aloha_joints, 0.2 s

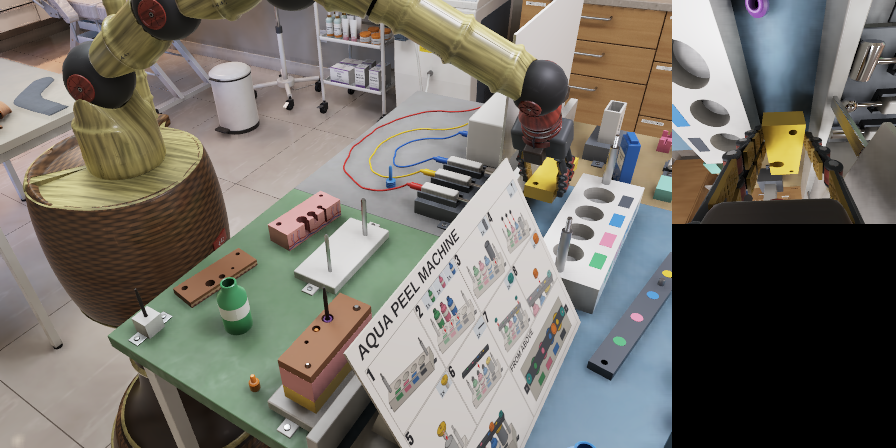R joints 1 54 13 53 36 55 90, 868 118 963, 17 47 -86, -94 35 1, 56. Torso joints 264. Base. Camera 743 -865 1569, -24 77 -60, 97 24 -7
[0.018, 0.937, 0.232, 0.919, 0.621, 0.960, 1.571, 0.42, 0.264, 0.000, 0.000, 0.000]

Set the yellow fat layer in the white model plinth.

[0.031, 0.945, 0.211, 0.899, 0.575, 1.007, 1.569, 0.34, 0.264, 0.000, 0.000, 0.000]
